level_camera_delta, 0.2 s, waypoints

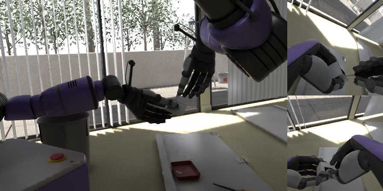R 178 147 1091, -46 89 2, 35 16 92, 16, tips 26 61 217, 37 103 220, 7 103 219, -22 104 213, -48 108 191. L 125 226 1106, 95 31 4, 16 -38 -91, 54, tips 26 -41 217, 37 -121 219, 8 -122 219, -22 -116 213, -48 -119 191. Camera 505, -1 15 99, 100 6 0

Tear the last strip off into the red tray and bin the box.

R494514499500501499501t500499500i500501500m500499500r500500500l500499500 L500499500500500500485t501487497i500508498m500504499r500501500l500501500
